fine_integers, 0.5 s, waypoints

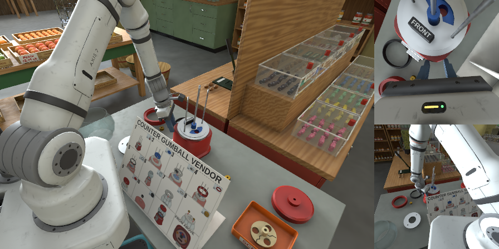R 439 310 136, 24 -15 -96, -54 -84 0, 35. Base. Camera 191 -361 722, 34 70 -63, 91 -42 2
43919,31033,13613,29096,-8581,4201,3527,0,0,0

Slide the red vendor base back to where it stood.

44548,30516,13487,28961,-8615,4362,3445,13,3,0
